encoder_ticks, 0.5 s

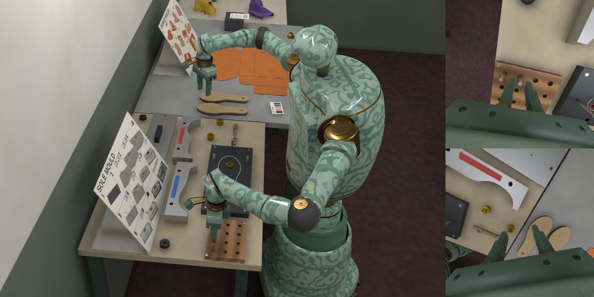R joints 78 77 -62 109 128 -120 43, 433 -418 169, 0 0 -100, 48 -88 0, 50. L joints 85 58 -89 107 109 -98 68, 470 294 64, 1 0 -100, -21 -98 0, 22. Torso joints 286. Base. Camera 632 1392 1262, -13 -78 -61, -99 13 4
2930,2926,1338,3293,3510,682,2539,50,3020,2709,1035,3266,3290,934,2817,22,286,0,0,2048

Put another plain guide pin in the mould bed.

2930,2926,1338,3293,3510,682,2539,50,2997,2703,1033,3256,3262,957,2806,22,286,0,0,2048
